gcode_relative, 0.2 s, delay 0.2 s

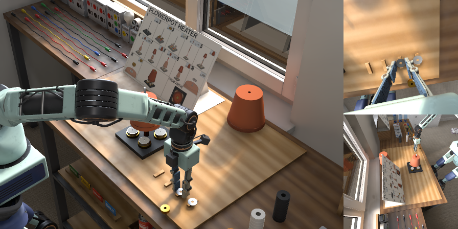R 427 -310 39, 0 0 -100, 0 -100 0, 29. Base. Camera -378 -1082 1217, 55 56 -62, 71 -70 0

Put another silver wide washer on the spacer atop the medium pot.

G91 G1 X0.6 Y2.1 Z21.0 A0.0 B0.0 C0.0 S19.2
